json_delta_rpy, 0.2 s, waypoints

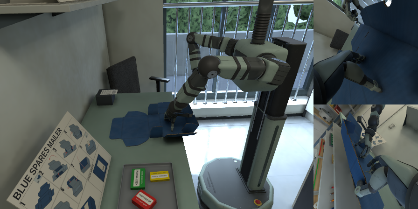R 385 -146 47, 26 27 -93, 62 69 37, 32, tips 13 9 91, 13 70 91, 5 37 63, -8 34 56. L 487 33 12, 10 -2 -99, -7 100 -2, 81, tips 12 12 103, 17 -87 105, 3 -89 104, -11 -90 102. Base. Camera 600 1021 693, -3 -88 -48, -100 5 -2

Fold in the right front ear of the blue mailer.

{"right": {"position": {"x": 20.1, "y": 13.2, "z": 11.3}, "rotation": {"roll": -1.4, "pitch": 1.3, "yaw": 9.0}, "thumb": {"thumb_x": -0.1, "thumb_y": -0.3, "thumb_z": -0.4}, "index": {"index_x": 0.0, "index_y": -0.1, "index_z": -0.6}, "middle": {"middle_x": 0.2, "middle_y": 0.1, "middle_z": -0.4}, "ring": {"ring_x": 0.8, "ring_y": 0.0, "ring_z": -0.4}}, "left": {"position": {"x": -0.9, "y": 4.8, "z": -13.3}, "rotation": {"roll": 1.4, "pitch": 0.8, "yaw": 0.1}, "thumb": {"thumb_x": 0.0, "thumb_y": -2.0, "thumb_z": 1.0}, "index": {"index_x": 1.0, "index_y": -3.6, "index_z": -1.0}, "middle": {"middle_x": 0.0, "middle_y": -1.3, "middle_z": 1.8}, "ring": {"ring_x": 0.1, "ring_y": 0.0, "ring_z": 0.0}}, "base": {"forward": 0.1, "left": -0.1, "turn_left": 0.0}}
